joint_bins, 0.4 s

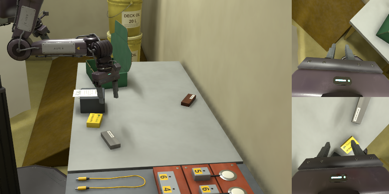R joints -21 -11 37 117 61 -86 -7, 195 -465 121, 0 -17 -99, -100 2 0, 69. L joints -26 4 14 121 -33 -64 25, 403 279 150, 47 0 -88, 0 -100 0, 30. Torso joints 903. Base. Camera -729 -1484 776, 68 60 -43, 67 -74 3

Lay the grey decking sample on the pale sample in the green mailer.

159 136 198 102 133 121 102 160 128 128 128 128 127 128 128 71 128 128 128 128
